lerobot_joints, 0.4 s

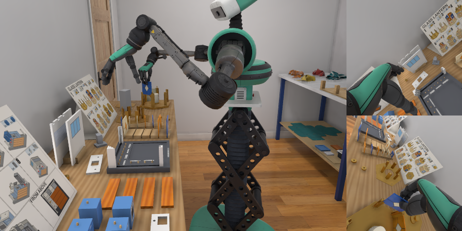R joints 72 49 -62 50 109 -78 -71, 582 -356 177, 2 5 -100, 42 91 5, 0, tips 15 40 124, 24 53 125, 7 54 125, -10 38 58, -22 42 51. L joints 5 67 32 117 67 -97 19, 398 447 337, -1 0 -100, -99 -14 1, 96, tips 15 12 123, 21 -106 124, 4 -106 125, -13 -107 122, -28 -104 102. Torso joints 373. Base. Camera -20 1393 513, 23 -93 -30, -97 -23 -2
{"right_j1.pos": 72.4, "right_j2.pos": 48.8, "right_j3.pos": -61.5, "right_j4.pos": 49.8, "right_j5.pos": 109.0, "right_j6.pos": -78.1, "right_j7.pos": -70.9, "right_grip.pos": 0, "right_thumb_x.pos": 14.9, "right_thumb_y.pos": 39.9, "right_thumb_z.pos": 123.8, "right_index_x.pos": 24.4, "right_index_y.pos": 53.3, "right_index_z.pos": 125.1, "right_middle_x.pos": 6.8, "right_middle_y.pos": 54.0, "right_middle_z.pos": 124.9, "right_ring_x.pos": -10.1, "right_ring_y.pos": 38.2, "right_ring_z.pos": 58.3, "right_little_x.pos": -22.0, "right_little_y.pos": 41.9, "right_little_z.pos": 50.8, "left_j1.pos": 5.0, "left_j2.pos": 67.2, "left_j3.pos": 31.8, "left_j4.pos": 116.9, "left_j5.pos": 66.9, "left_j6.pos": -97.3, "left_j7.pos": 19.3, "left_grip.pos": 100, "left_thumb_x.pos": 15.1, "left_thumb_y.pos": 12.0, "left_thumb_z.pos": 123.1, "left_index_x.pos": 21.1, "left_index_y.pos": -105.7, "left_index_z.pos": 124.2, "left_middle_x.pos": 4.0, "left_middle_y.pos": -106.2, "left_middle_z.pos": 125.3, "left_ring_x.pos": -12.5, "left_ring_y.pos": -106.9, "left_ring_z.pos": 121.5, "left_little_x.pos": -28.1, "left_little_y.pos": -104.4, "left_little_z.pos": 102.2, "t1.pos": 373.1, "forward.pos": 0.0, "left.pos": 0.0, "turn_left.pos": 0.0}

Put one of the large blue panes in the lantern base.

{"right_j1.pos": 70.6, "right_j2.pos": 48.0, "right_j3.pos": -61.2, "right_j4.pos": 48.6, "right_j5.pos": 108.9, "right_j6.pos": -76.9, "right_j7.pos": -72.5, "right_grip.pos": 0, "right_thumb_x.pos": 16.9, "right_thumb_y.pos": 59.1, "right_thumb_z.pos": 115.5, "right_index_x.pos": 22.0, "right_index_y.pos": 44.5, "right_index_z.pos": 121.5, "right_middle_x.pos": 5.3, "right_middle_y.pos": 46.1, "right_middle_z.pos": 120.7, "right_ring_x.pos": -10.3, "right_ring_y.pos": 38.2, "right_ring_z.pos": 58.4, "right_little_x.pos": -21.6, "right_little_y.pos": 42.0, "right_little_z.pos": 50.6, "left_j1.pos": 5.1, "left_j2.pos": 67.3, "left_j3.pos": 31.7, "left_j4.pos": 116.8, "left_j5.pos": 66.9, "left_j6.pos": -97.3, "left_j7.pos": 19.3, "left_grip.pos": 100, "left_thumb_x.pos": 15.1, "left_thumb_y.pos": 12.0, "left_thumb_z.pos": 123.1, "left_index_x.pos": 21.1, "left_index_y.pos": -105.7, "left_index_z.pos": 124.2, "left_middle_x.pos": 4.0, "left_middle_y.pos": -106.2, "left_middle_z.pos": 125.3, "left_ring_x.pos": -12.5, "left_ring_y.pos": -106.9, "left_ring_z.pos": 121.5, "left_little_x.pos": -28.1, "left_little_y.pos": -104.4, "left_little_z.pos": 102.2, "t1.pos": 373.1, "forward.pos": 0.0, "left.pos": 0.2, "turn_left.pos": 0.0}
